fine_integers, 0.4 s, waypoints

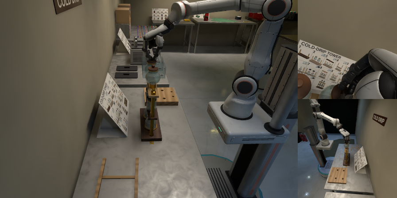R 526 -235 470, 0 0 -100, 94 -34 0, 6, tips 22 54 176, 34 81 178, 9 81 177, -15 61 80, -31 59 72. Base. Camera 622 829 840, -7 -85 -53, -100 6 3
52637,-23505,46983,25720,18004,-5,591,2159,5361,17622,3388,8067,17775,857,8097,17743,-1463,6089,7957,-3128,5940,7238,0,0,0

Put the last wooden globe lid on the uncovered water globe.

52610,-23489,46753,25712,17996,5,0,2210,6368,17317,3244,7477,17582,849,7611,17548,-1415,6068,7891,-3064,5937,7238,-3,-1,-1
